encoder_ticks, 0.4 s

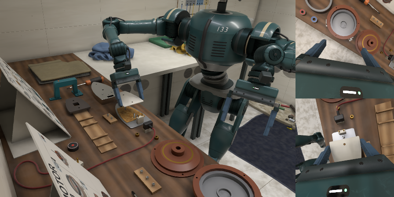R joints 86 53 -92 109 -83 58 -23, 460 -126 86, 12 48 -87, 97 -25 0, 92. L joints 86 75 -76 126 -110 83 57, 451 316 174, 49 5 -87, 10 -99 0, 110. Torso joints 351. Base. Camera 1079 460 558, -68 -55 -48, -64 76 4
3022,2652,1002,3291,1102,2704,1790,92,3027,2904,1188,3485,802,2990,2694,110,351,0,0,2048

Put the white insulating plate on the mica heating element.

3012,2675,988,3436,1017,2682,1925,86,3027,2904,1188,3485,801,2991,2694,110,351,0,0,2048
